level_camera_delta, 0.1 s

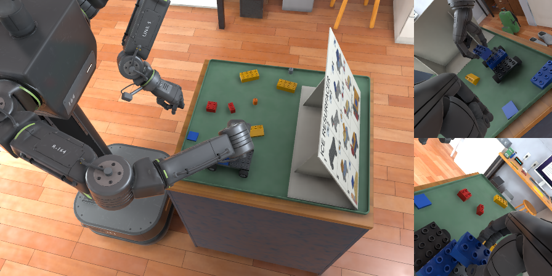R -5 860 508, -2 100 1, 9 -1 100, 27, tips 13 19 104, 20 58 105, 5 58 105, -8 35 47, -18 35 42. L -183 836 611, 0 100 0, -96 0 27, 0, tips 18 -37 68, 15 -38 104, 5 -37 63, -9 -34 56, -19 -33 50. Base. Camera 958, -8 85 52, 100 10 0

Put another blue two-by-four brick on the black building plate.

R516517463500519500485t501518495i499491498m500491497r500500500l500500500 L500500500t500500500i500498500m500500501r500500500l500500500 B500500500
